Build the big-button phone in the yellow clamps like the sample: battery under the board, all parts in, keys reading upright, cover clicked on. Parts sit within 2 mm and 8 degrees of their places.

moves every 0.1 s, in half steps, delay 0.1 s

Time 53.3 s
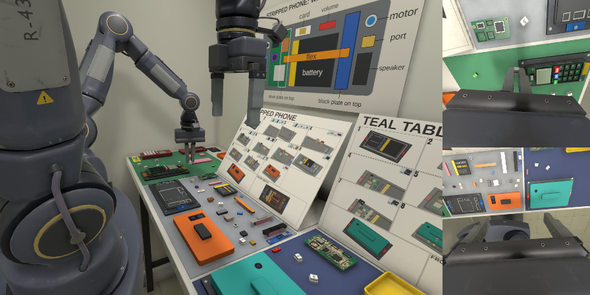C515 R503508353500600500549500413110e462448286 L467566459500600500405500470009e414456441

L379500492500474500500
L391504493500476500500
L421512494498482500500
L455518496498492502500
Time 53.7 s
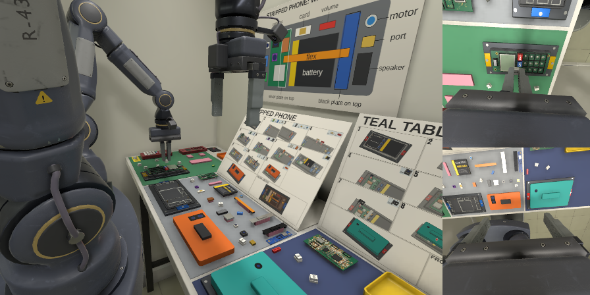C515 R503508353500600500549500413110e462448286 L444566457501600500411501454009e397451434

L480514500500496502500
L494504499
hold
hold
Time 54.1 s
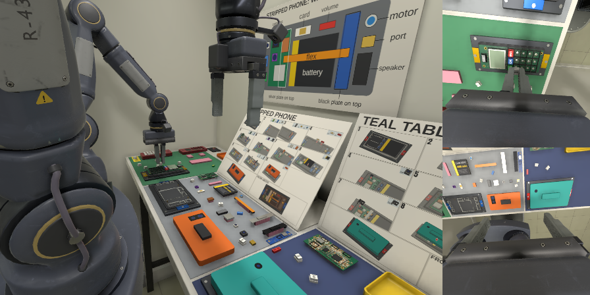C515 R503508353500600500549500413110e462448286 L441569457500600500413500451009e396450434

hold
L500504500
L500510498
L500514498
L498512498
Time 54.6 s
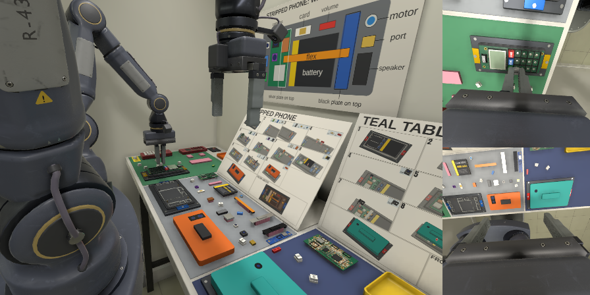C515 R503508353500600500549500413110e462448286 L441570457500600500413500451009e397451434

hold
hold
hold
L500498498500500500506
hold
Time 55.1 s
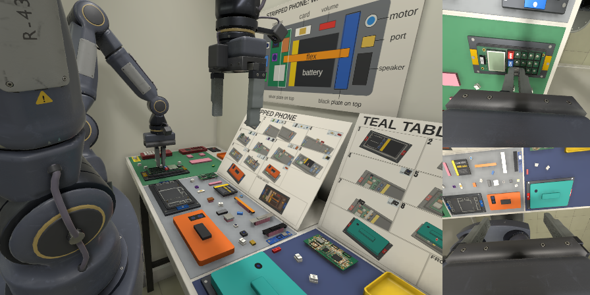C515 R503508353500600500549500413110e462448286 L441571457500600500413500451009e398451435

hold
hold
hold
hold
L491488507502496500500
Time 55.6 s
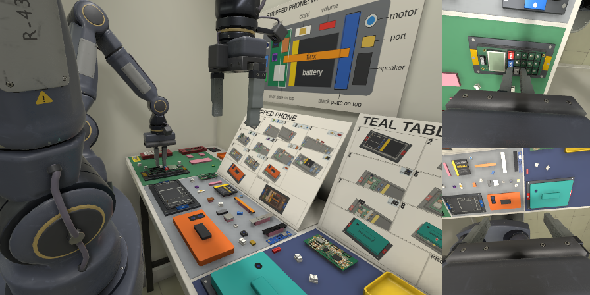C515 R503508353500600500549500413110e462448286 L441571457500600500413500451015e398451435

L479480518504490502503
L454484546511476507500
L430494570517462513500
L411498590521452516500
